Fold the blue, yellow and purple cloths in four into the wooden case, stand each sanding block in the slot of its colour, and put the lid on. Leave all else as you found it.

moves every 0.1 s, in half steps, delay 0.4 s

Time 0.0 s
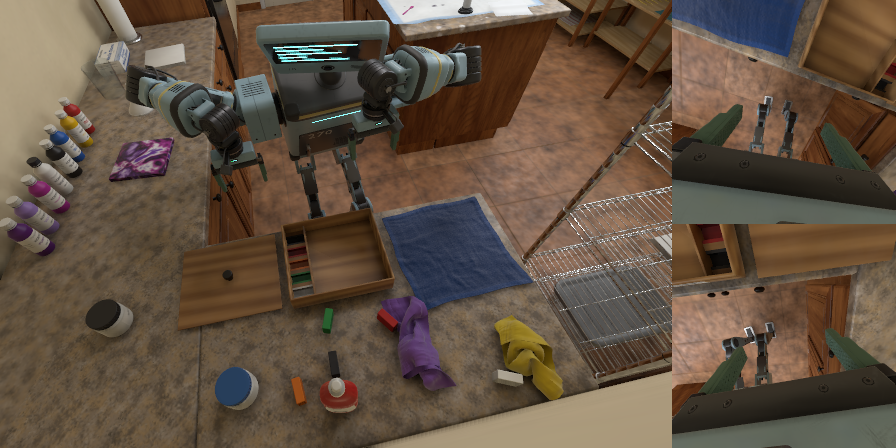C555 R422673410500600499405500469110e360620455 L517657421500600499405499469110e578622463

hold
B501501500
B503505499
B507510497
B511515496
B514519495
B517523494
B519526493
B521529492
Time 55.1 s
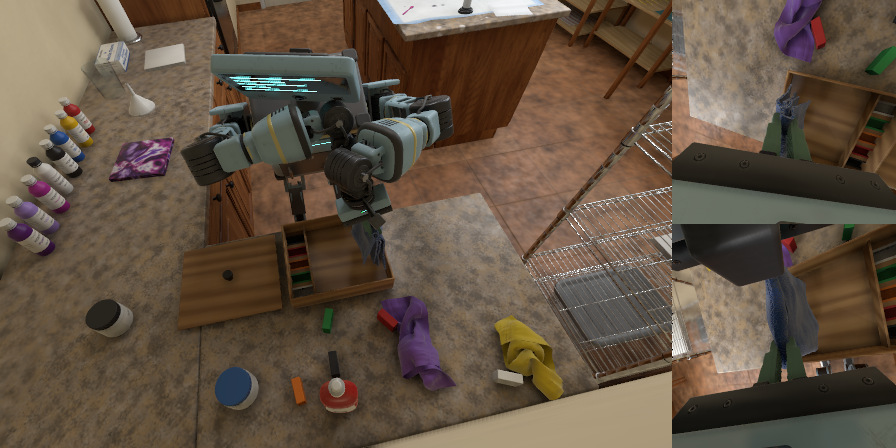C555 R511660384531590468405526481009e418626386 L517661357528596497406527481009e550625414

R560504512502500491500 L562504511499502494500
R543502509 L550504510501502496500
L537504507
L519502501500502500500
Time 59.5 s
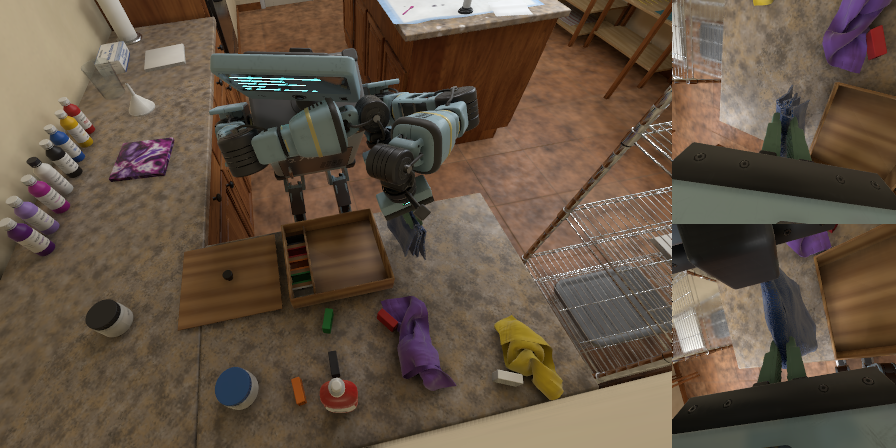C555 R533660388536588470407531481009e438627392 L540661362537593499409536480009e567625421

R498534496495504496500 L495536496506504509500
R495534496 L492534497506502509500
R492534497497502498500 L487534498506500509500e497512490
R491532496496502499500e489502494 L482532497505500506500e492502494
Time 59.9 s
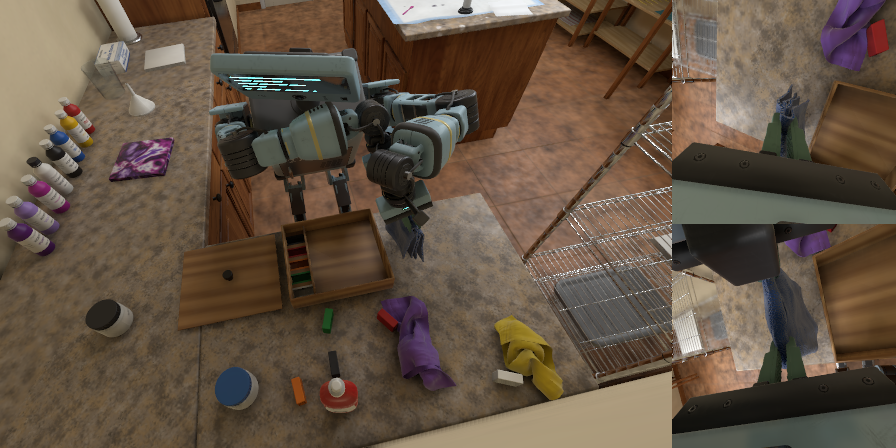C555 R532664388535588467407531481009e437628391 L539667361534594502408534481009e567628420

R485530496 L482530497503500502500e486494495
R482526497 L480528497e486498492
R478526496500500497500 L475524497
R476524495 L476522495
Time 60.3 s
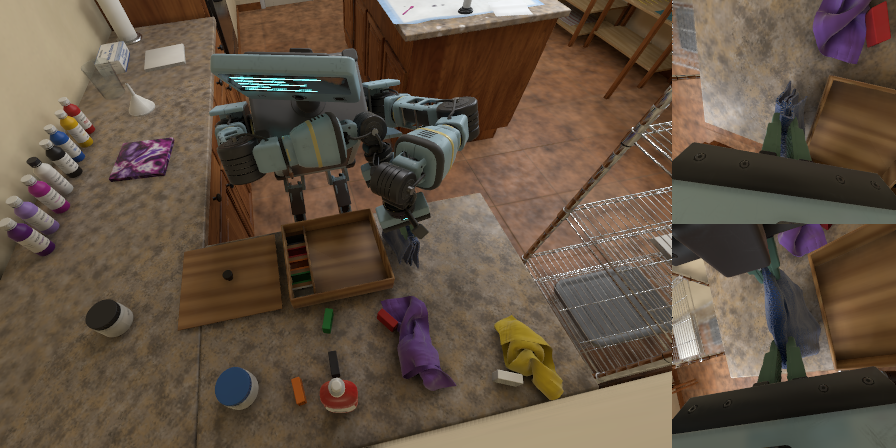C555 R531672387536586464407531482009e436630390 L537674361528596506406529483009e567631418

R476524495 L474522495501500498500
R476522495 L474522495
R475522494501500498500 L474520495
R474522495 L474522495
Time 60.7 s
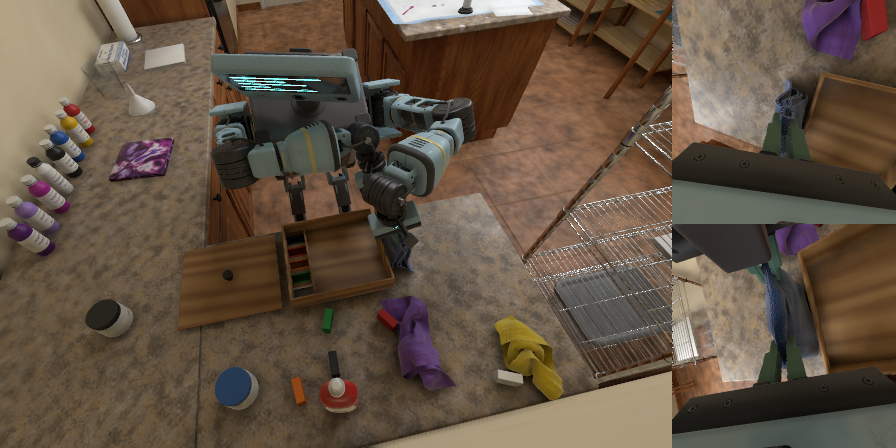C555 R527677386537586464407532482009e432631388 L533679360528596506406529483009e565631417

R474522495 L474522495
R476522495500500497500 L474520495501500498500
R476522495 L474520495
R474522495 L474522495
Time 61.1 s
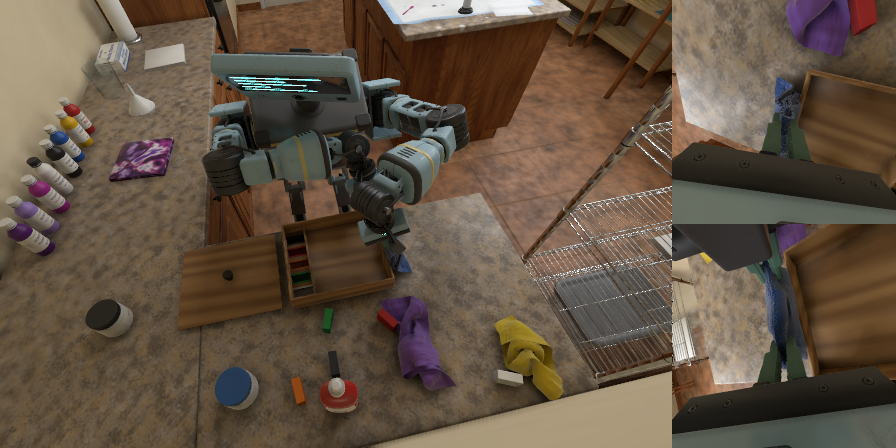C555 R522682385537585464407533482009e427634385 L527684359529596507406529483009e561633414

R474522495 L475522497e477504488
R474522495 L474520495501502498500
R474522495501500498500 L472518497
R475522494e474504495 L472520497
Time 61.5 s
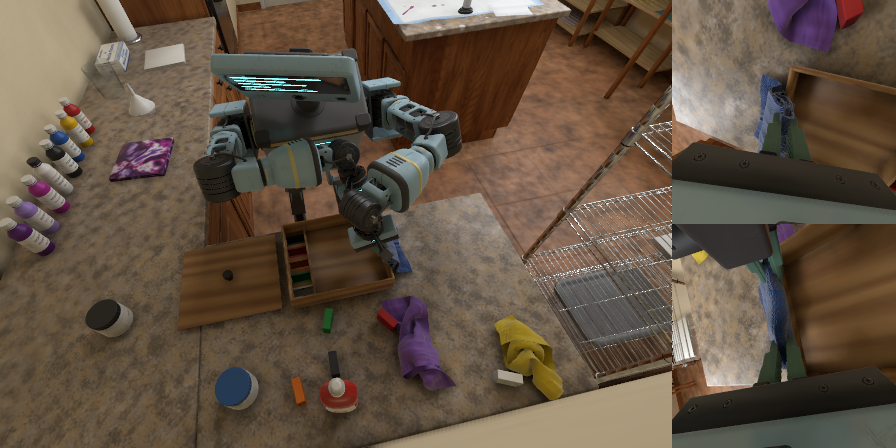C555 R516687384538585464408534482008e421637382 L521689358529595507406530483009e557635411

R475520494e475502497 L474520495
R474518495 L472520494498500499500
R471520496 L472518494497500500500
R472520494 L471520496
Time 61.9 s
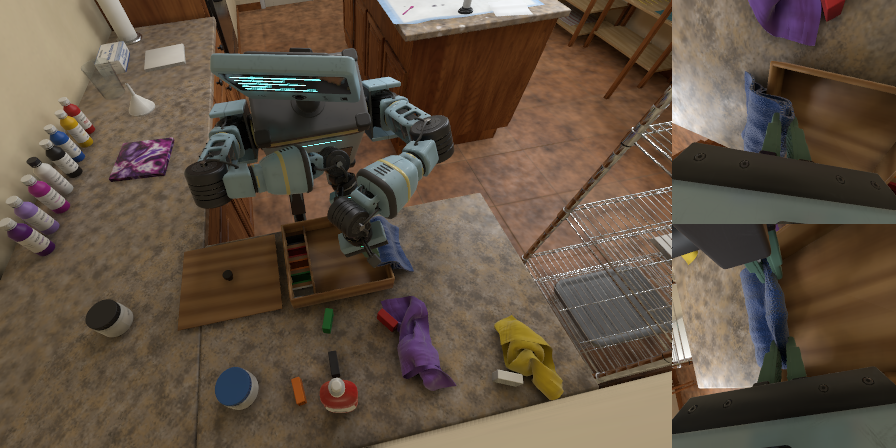C555 R510692383539585464408535482009e415639380 L515693357530595508406531484009e552637408

R472520494 L471518496
R472520494 L471518496
R472518494 L472516494498500499500
R471516496 L469516495
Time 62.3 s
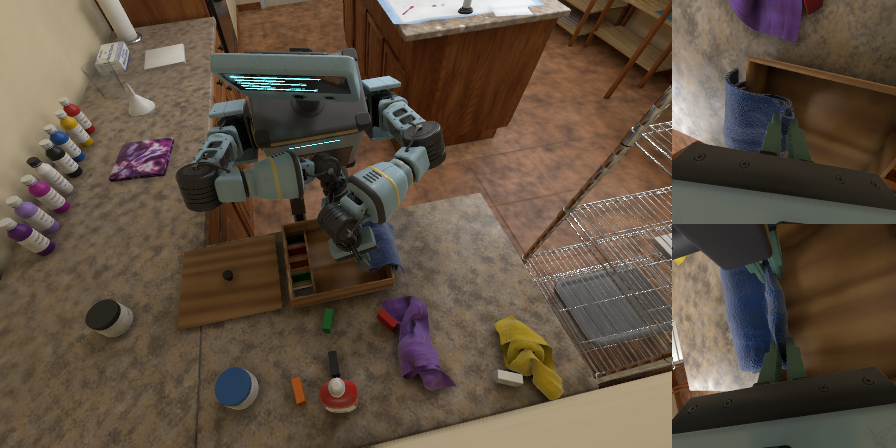C555 R504696382539585464408535482009e410641379 L509697356530595507406531484009e547639406

R469514495 L469512495
R469512495 L469510495
R469512495e472500504 L468510493499502502500
R468510493499500502500 L466510495e468504496
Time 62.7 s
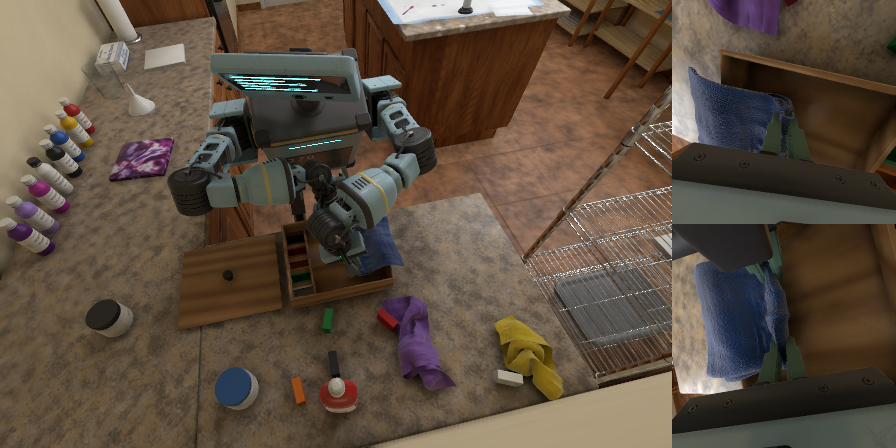C555 R498700380539585464408535482008e403644378 L502701355531595506407531483009e541642404

R466506492 L466506495
R466506495 L466504495
R466508495 L466506495
R468508493 L468504493499500502500
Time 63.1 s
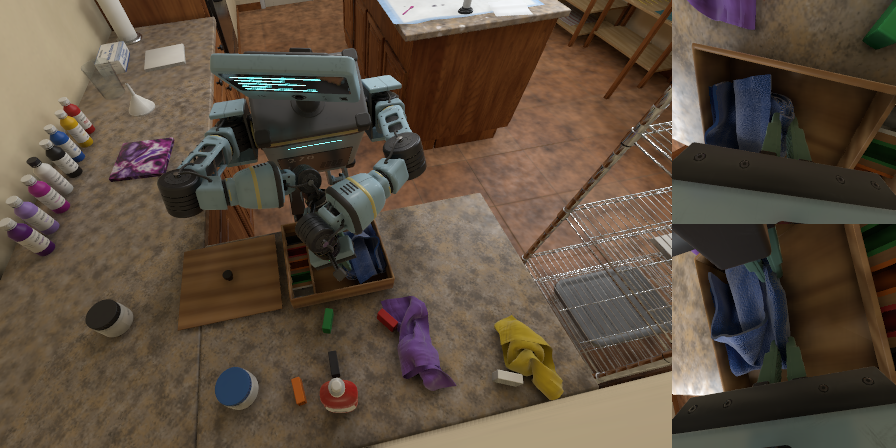C555 R490703379539585464408534482008e395645379 L494704353530595506406531484009e533645403

R475504494 L474504495
R482502497500502503500 L482504497
R491502498 L491502498
R498502499500500500500
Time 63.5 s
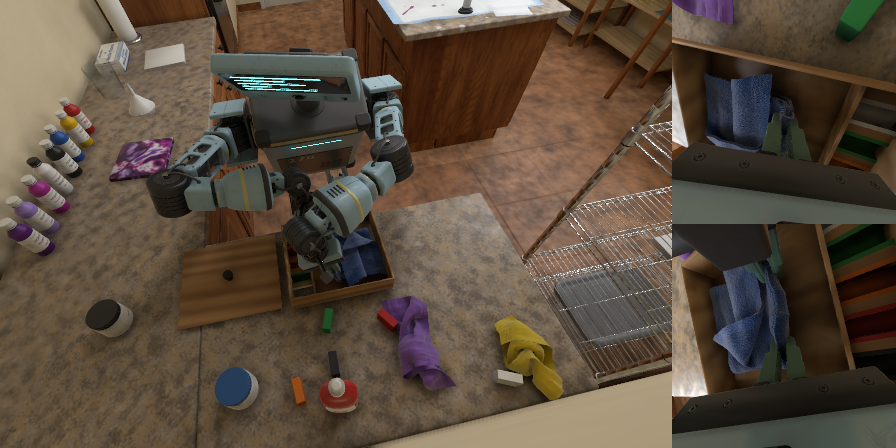C555 R483705378538585464408534482008e389646379 L488705352530595505406531484009e527646402

hold
L498500499502500501500
hold
hold
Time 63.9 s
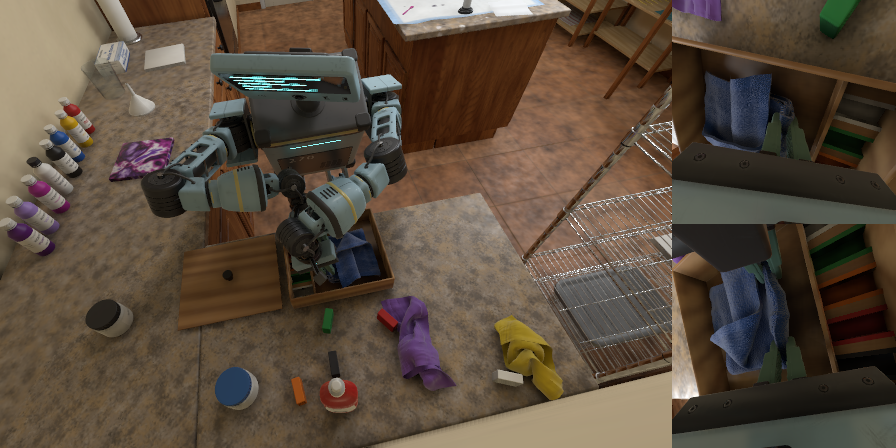C555 R480705377537585463407533482009e385647380 L484705352530595505406530484009e523648402

hold
hold
L500498500
hold
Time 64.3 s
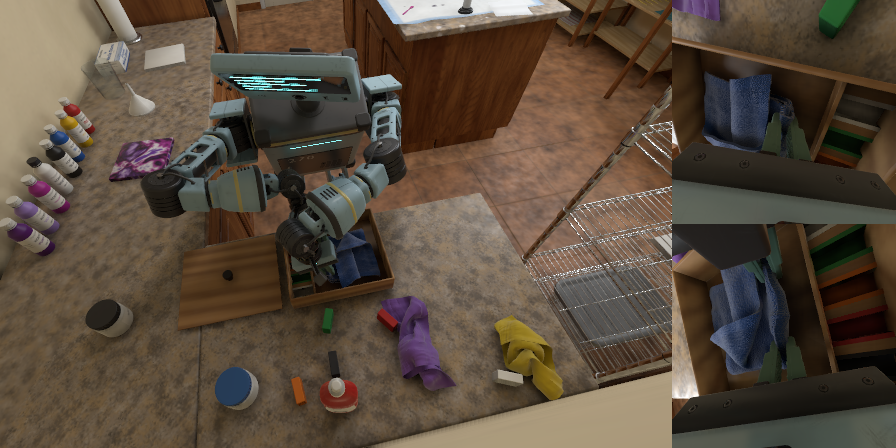C555 R480705377537585464407533482009e385647380 L484705351529595506406530484009e523648402

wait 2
Re500488503
Re502472507
Re504468508
R500496500e504472508 L502498501
R503488500e504482505 L504490501499500502500
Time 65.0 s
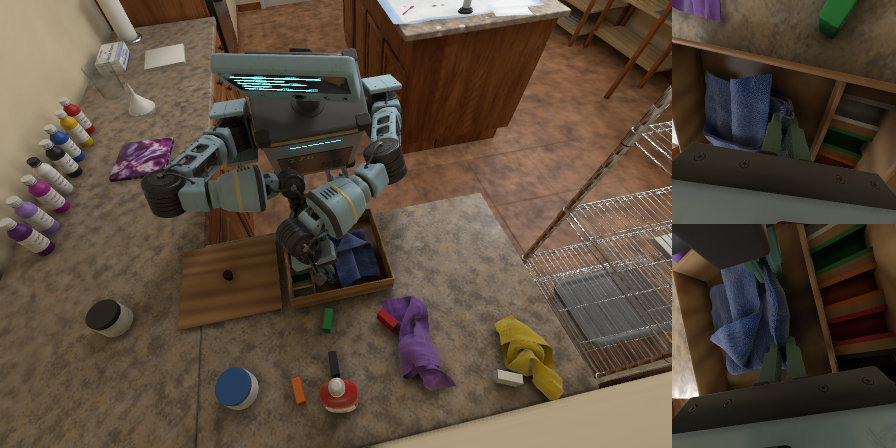C555 R480705377538585464407533482009e385647380 L484705351529596506406530484009e523648402

R507476500499500502500e510488503 L507476500
R513460502499500504500 L513462502498500503500
R516446505498500506500 L518450503499500504500
R519440504498500506500 L522444501499498504500e522464511
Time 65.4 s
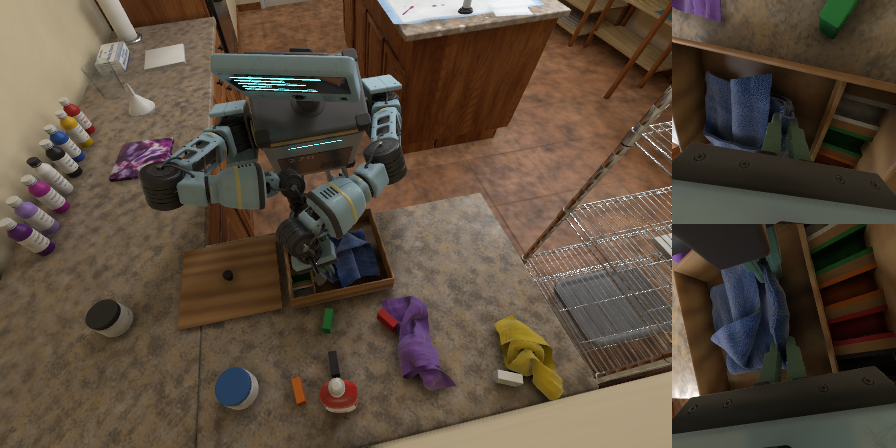C555 R480705377537585464407533482009e386641382 L484705352529595506406530484009e523648402

R518440503498500506500 L522444501499498504500
R518442503498500506500 L519444501499500504500
R518442503498500506500e524462515 L519444501499500504500
R519442504498498506500e525462516 L520446503496498505500
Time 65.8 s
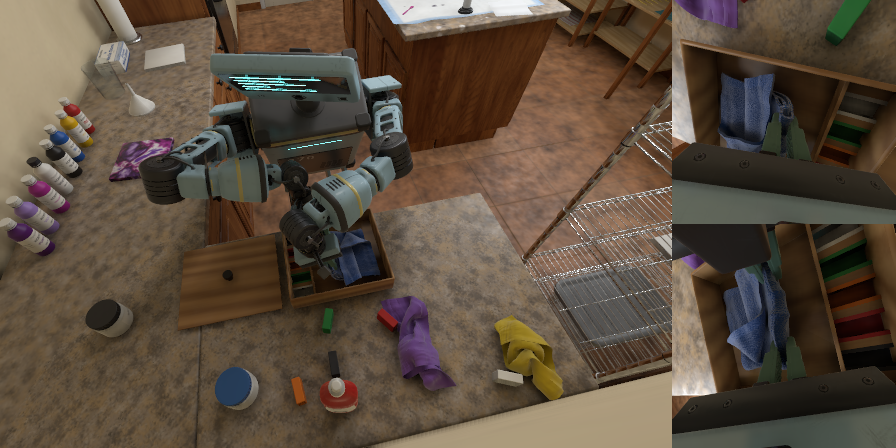C555 R483697378535586463406530482009e389636383 L487697352527596504405527483009e527643403

R519440504498498506500 L522446501496498505500
R526444505498500506500e535488503 L528448503498500503500
R534452505498500506500e544498498 L535452506499500504500
R541458508 L542456507
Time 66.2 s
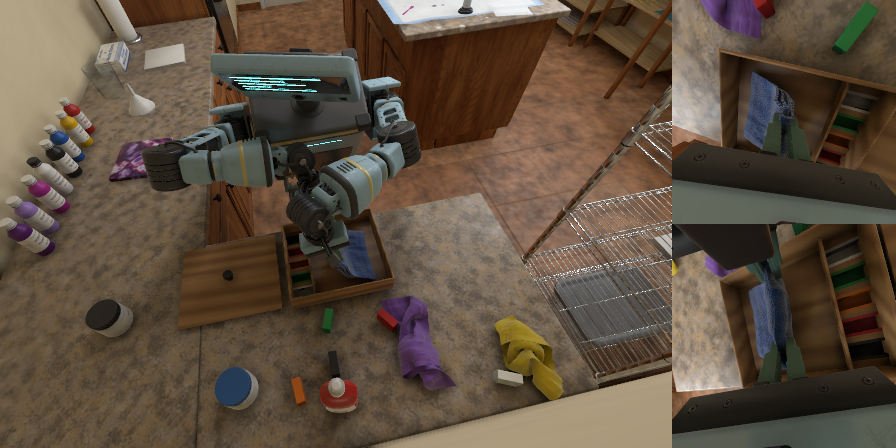C555 R487684378531587461405525481009e394628386 L491685352524597504405524482009e531636406

R546460509498502503500 L547460507499500502500
R547462510e551466522 L547462510498500503500
R547462510499500502500e548466526 L547464510498500503500
R550464510498500503500 L550466510
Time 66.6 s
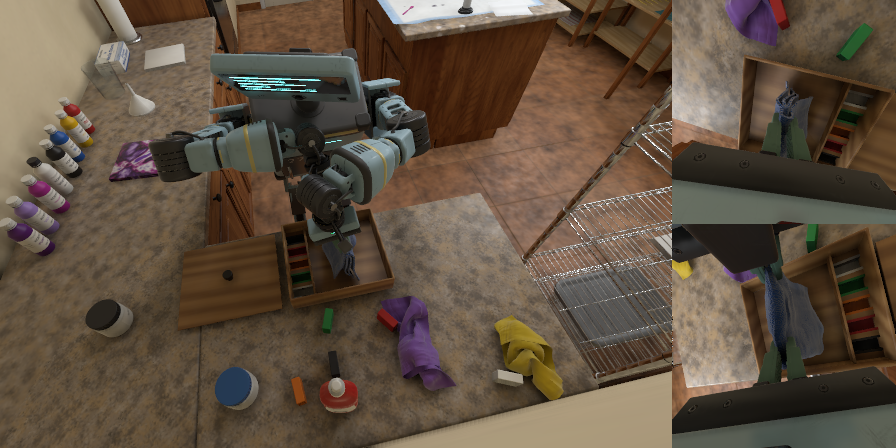C555 R492672380527588461404521480009e401624387 L498673353520598502404520481009e538631408

R550468510 L550468510499500502500
R554478510 L554480510e543486522
R559490511 L559492511
R560500512 L562500511
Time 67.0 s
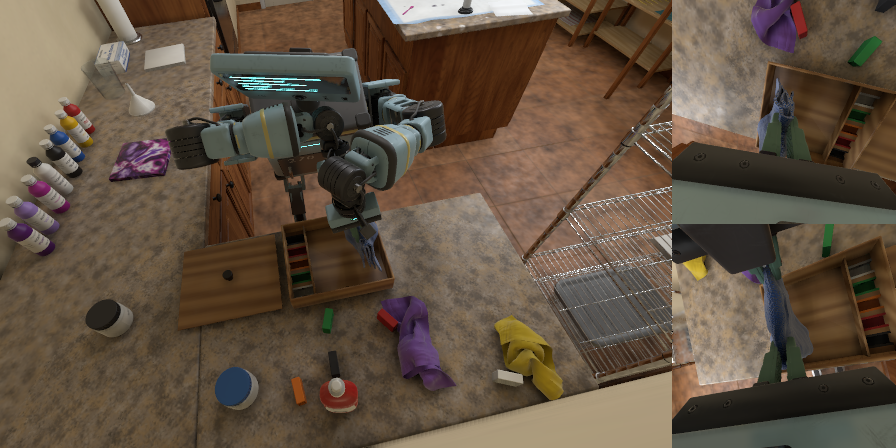C555 R504662382525588460404518481009e416617392 L509664356518598501404518481009e549626413

R562504511 L560504510
R562506511e559504521 L559508511
R556510512e555504523 L556510512
R543526509 L546526509
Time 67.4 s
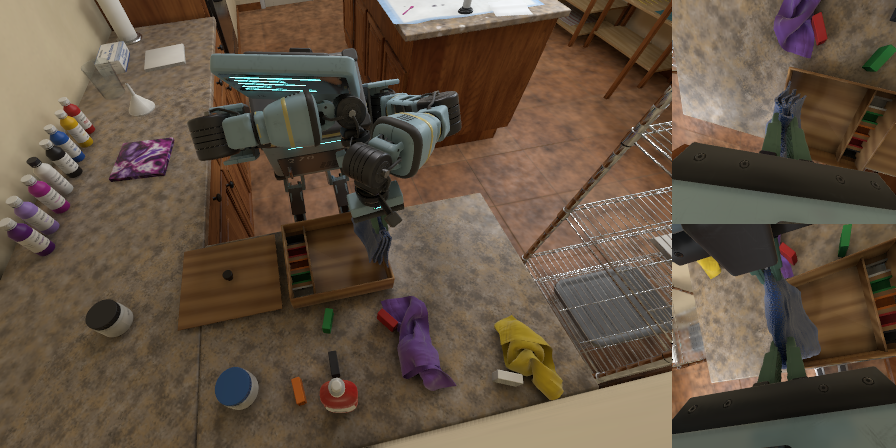C555 R515658384524588459403518481009e425616395 L520660358518598500403518481009e556624416

R527544507e524512505 L526544505502500501500
R512546501502498501500e512508501 L512546501
R503534500 L503536500502500501500
R499518502 L500520500
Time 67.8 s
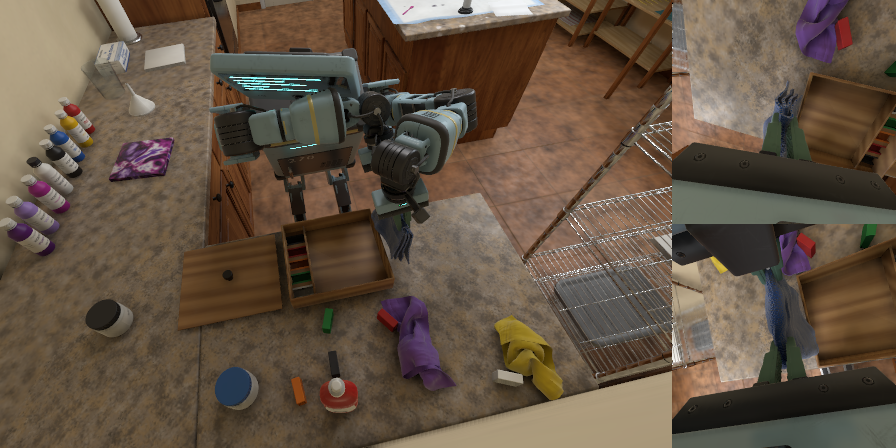C555 R528660387524588459403518481009e438618399 L534661360518598500403518481009e567626421

R499506502
hold
hold
hold
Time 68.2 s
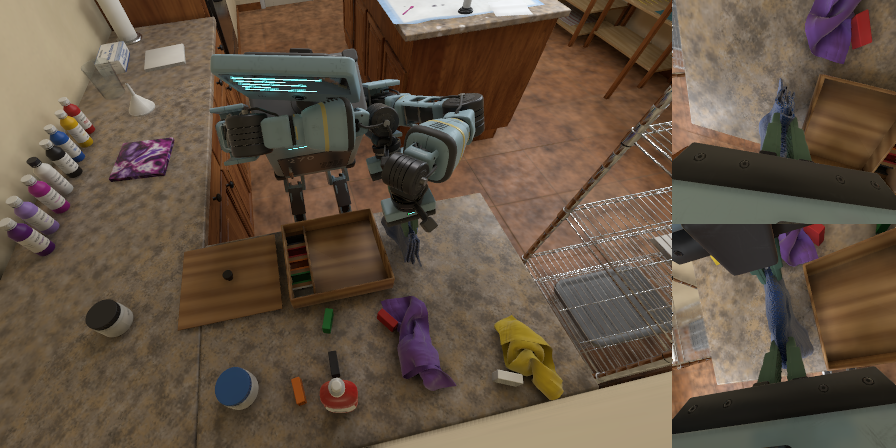C555 R532669387524589460403517481009e442620399 L537670361518598501403518481009e572630421

hold
hold
hold
R493502500500500500500 L491500498
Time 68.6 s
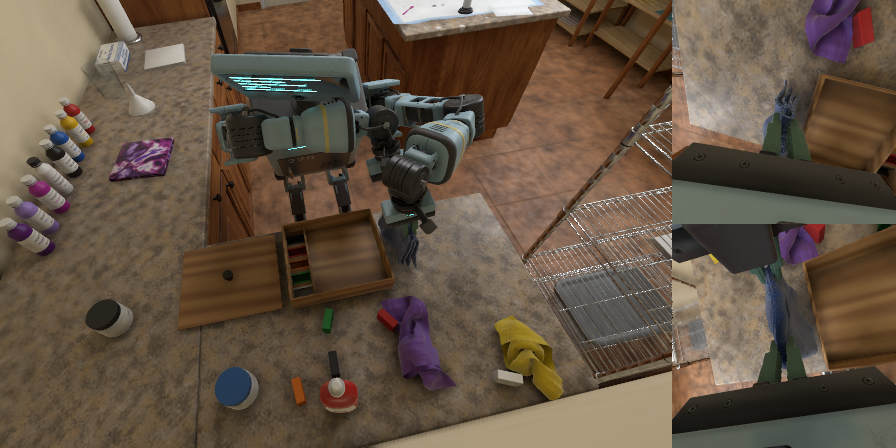C555 R532670387524588460403517480009e442620399 L537671361517598501403517481009e572631421

R485502496501500498500e483510483 L484502495500498500500
R476502495e476520472 L476504495501498498500
R470504493502500497500e469512475 L472504491502500497500
R469504492501502496500 L469504492502500497500
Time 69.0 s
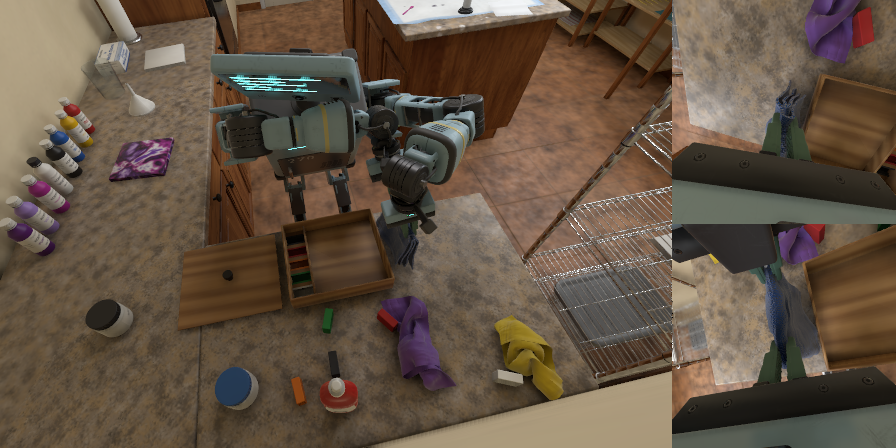C555 R532670387524588460403517480009e441620398 L537671361518598501403517481009e572631421

R468504493500502497500 L468504493501500496500
R469506495500500497500 L469504492501500496500
R469508492501500496500 L469506492502500497500e465494487
R469508492502500497500 L469508492502500497500
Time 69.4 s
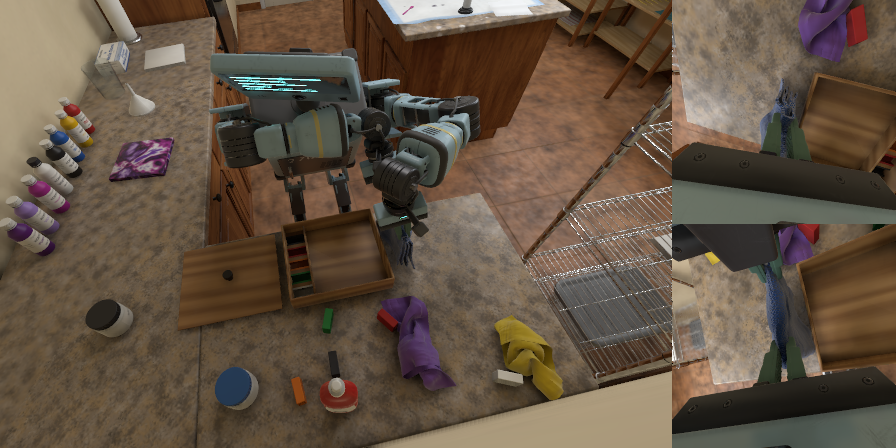C555 R526670386526588461404520481009e434623393 L532672359519598503404520481009e566630418

R469510495502500497500 L469510492
R471512496502500497500 L470514493500498497500
R472516494502500497500 L472516494501500496500
R474518495 L473516493501500496500
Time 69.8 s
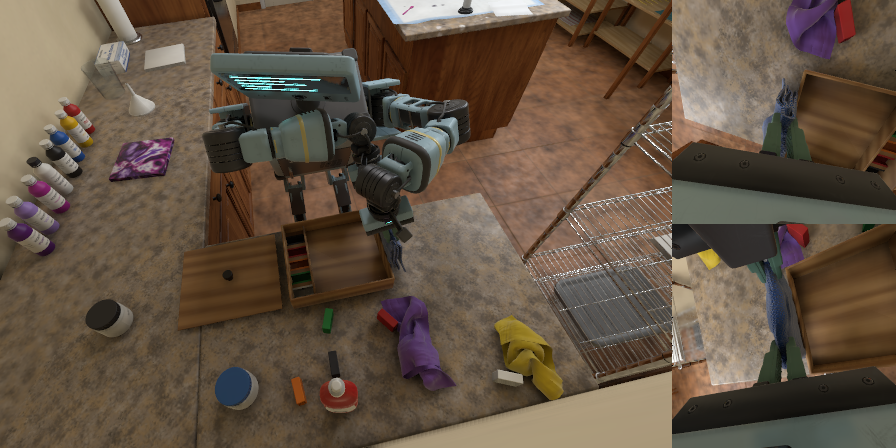C555 R520671385529587461405523481009e428623391 L526673358522597504404523481009e561630415

R474518495501500498500 L473518493
R474518495502500497500e469506492 L475520494500500497500
R474520495502500497500e469506492 L476520495
R474520495502500497500 L474520495501500496500
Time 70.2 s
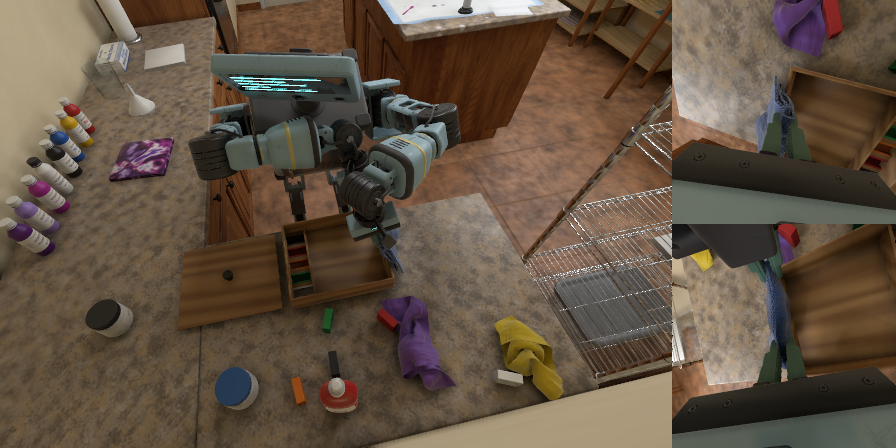C555 R513675383531587462405526482009e419626387 L518676356525597505405526481009e553631411

R475520497 L475518494
R475520497501500498500 L475520494500500497500
R474520495500500497500 L475520494
R472520497 L474520495500500497500
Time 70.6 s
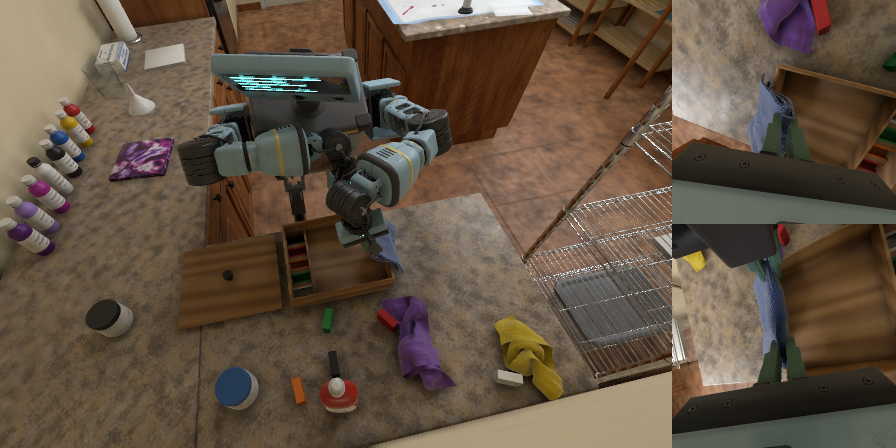C555 R508678382533587463406528482009e414627386 L513680355527596506406527481009e549633410

R474518495501500498500 L474518495
R480516497 L479516495
R486512499501500498500 L485512496
R493506500
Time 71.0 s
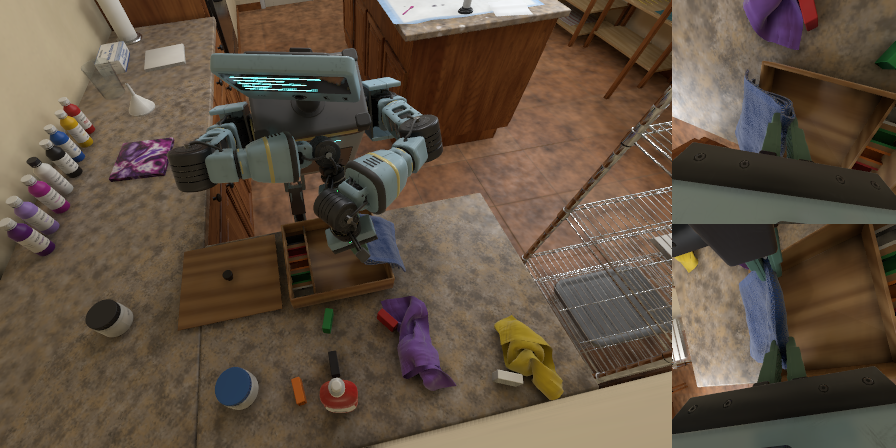C555 R502683381535586464406530482009e408630384 L507684354529596506406529481009e544635407

L498500499
hold
L501500498501500498500
hold
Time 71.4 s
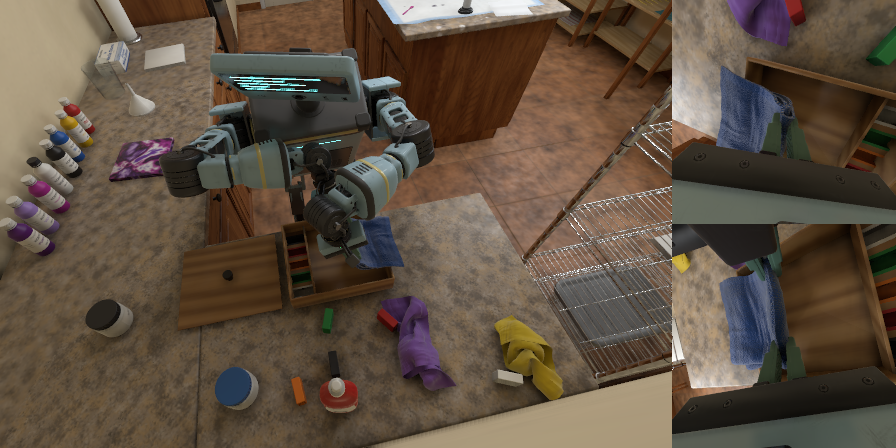C555 R498686380535586464407531482008e403632383 L503688353529595506407530481009e539638406

hold
L500500500
hold
hold
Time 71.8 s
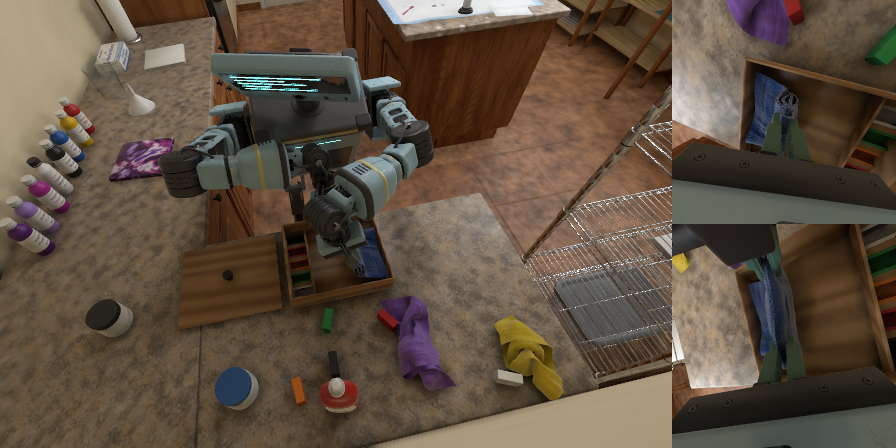C555 R497687380535586464407531482008e402632382 L502688353530595506407530481009e539638406

R494502501 L496504499
R488508499 L490508497
R482514497 L484514495
R480516497e476504499 L479518495
R478518496e477504501 L479520495e478506496
R478518496 L479520495498502499500
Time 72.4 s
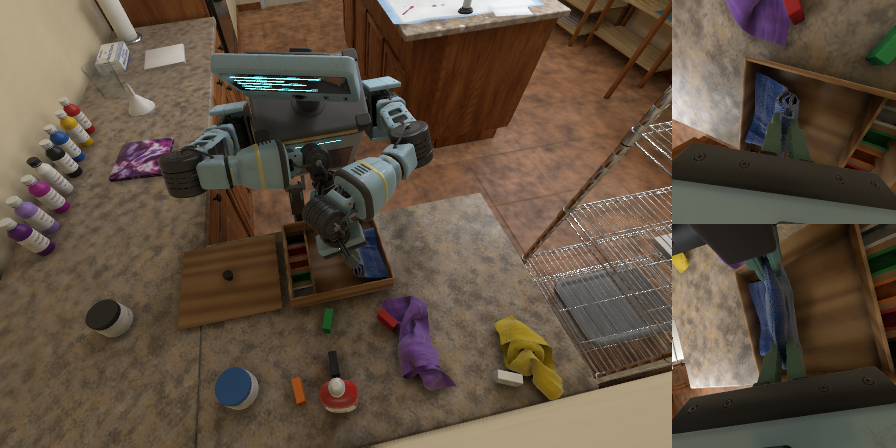C555 R497687380535586464407531482008e401633382 L502688353530595507407530481009e538638405

R478518496 L479518495
R478520496500498500500 L478520496
R478518496 L479518495
R478518496 L479518495
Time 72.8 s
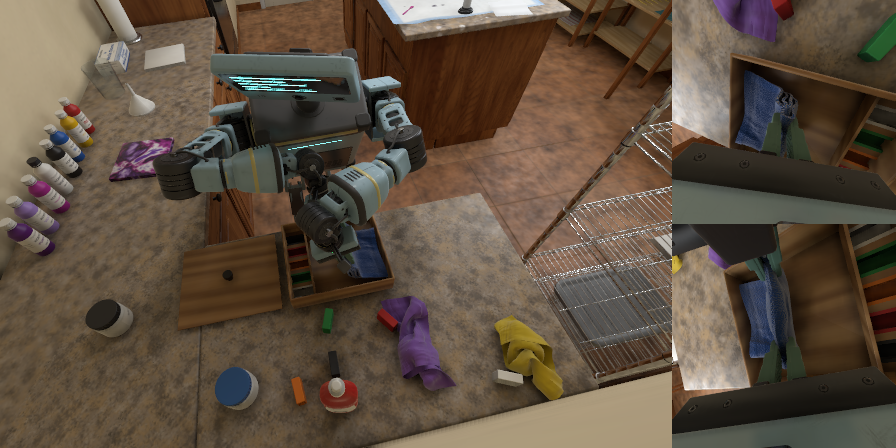C555 R493690379535586464407531482008e398634382 L498692352530595507407531481009e534640404

R478518496 L478520496
R478520496 L480520497
R480520497 L481520496
R480522497 L481522496
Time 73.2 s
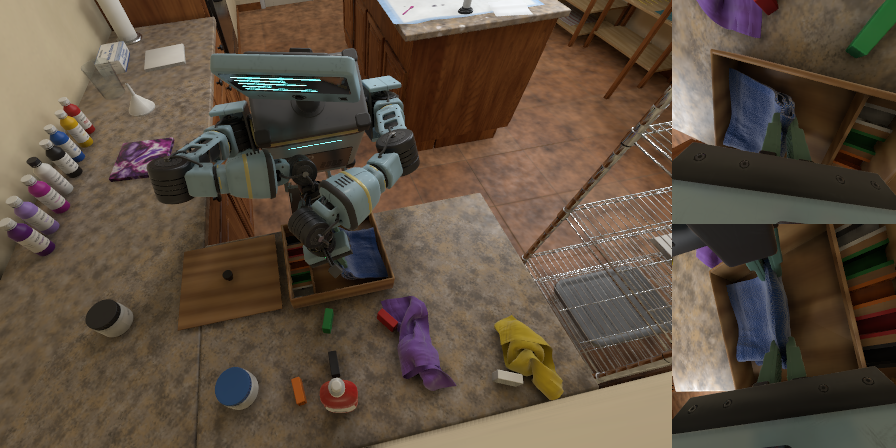C555 R488694378536586464407531481008e393637382 L493696351530595506407531481009e530642403

R480522497499500502500 L481522496499500502500
R480520497e486506502 L481522496
R484518498500500503500e489502502 L485518496
R488512499 L490512497e494520498
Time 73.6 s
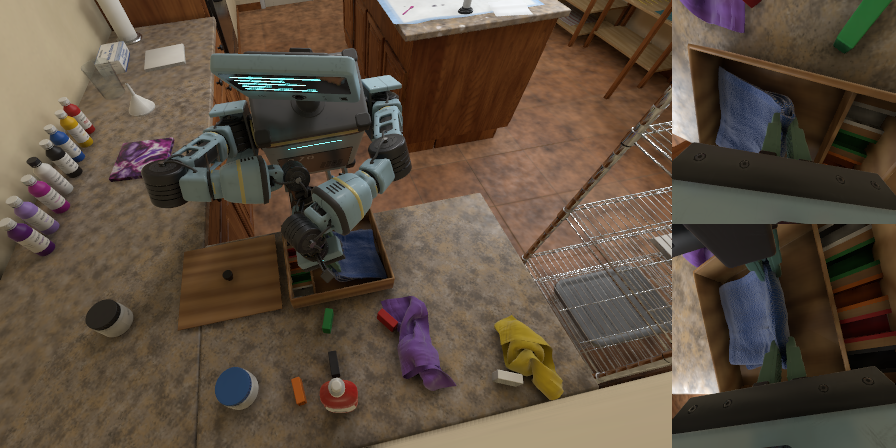C555 R483699377536586464407531481008e388640382 L488700350530595506407531481009e525646403

L494504498499500502500e500512497
L498502499e500504497
hold
hold
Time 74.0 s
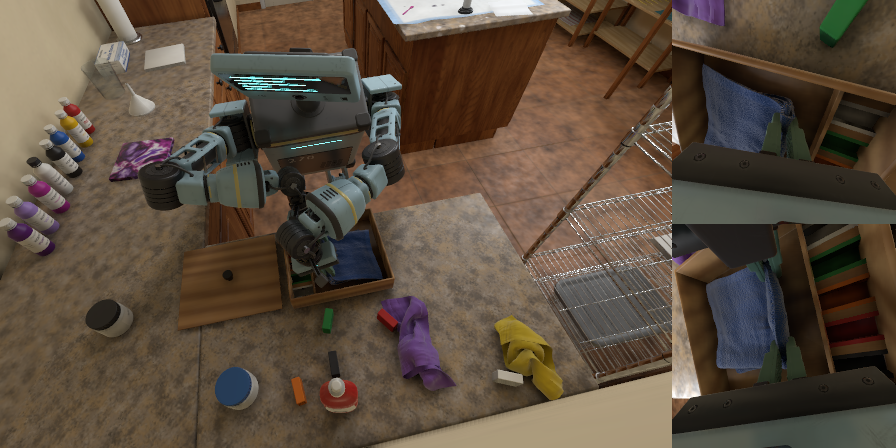C555 R479703376535587464406529481009e385641382 L484705350529595506406530481009e521649402

R500502500501500498515 L501500498500500500515
hold
R500500500500500500500
hold
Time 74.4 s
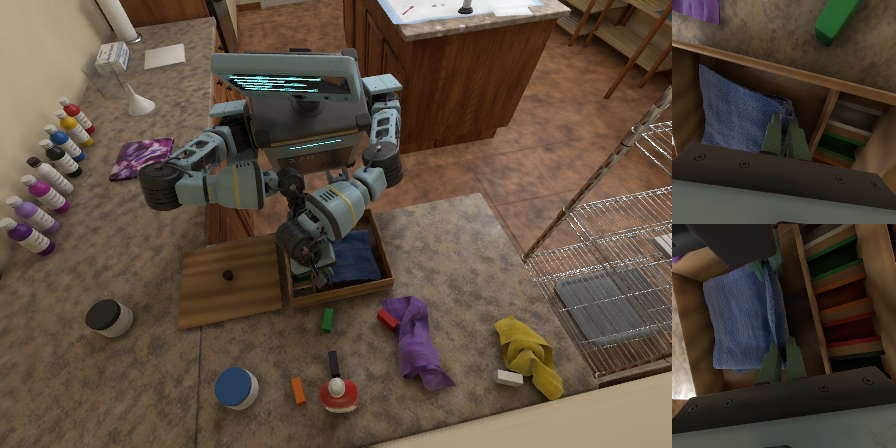C555 R478704376534587464406529481009e385642382 L484706350529596505406529481009e521651402

hold
hold
hold
hold
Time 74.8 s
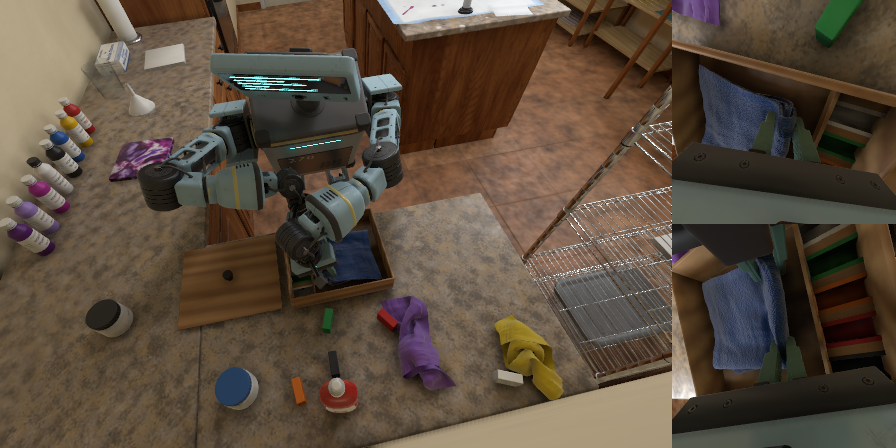C555 R478704376535587464406530481010e385642382 L484706349529596505406529481024e521651402

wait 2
R497492500499500502500 L497492500500500503500
R494482501498500503500 L494482498499500504500
R493470502497502508500 L492470497498500506500
R490462503496502509500 L491464498498500509500
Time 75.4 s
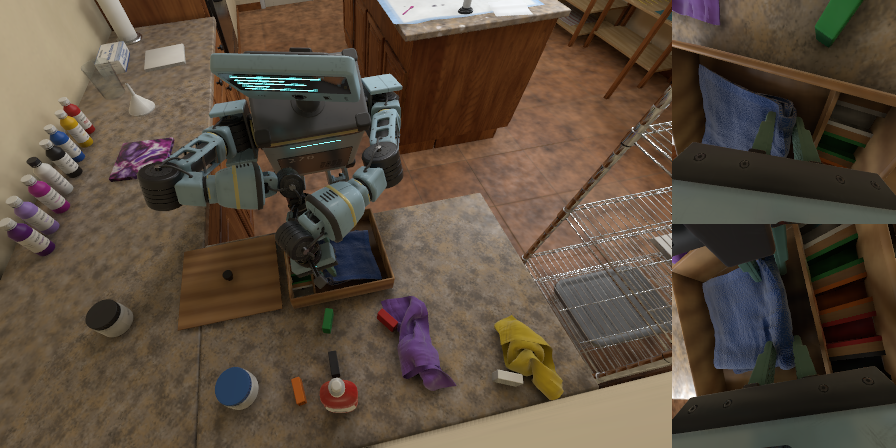C555 R478704376535587464406530481024e385642382 L484706349529596505406529481024e521651402

R495458504496500509500 L496460499500500510500
R499460502496500509500 L498460499498502509500
R506462502498500509500e522466511 L506462499497500508500
R513462502500500507500 L512464501497500508500
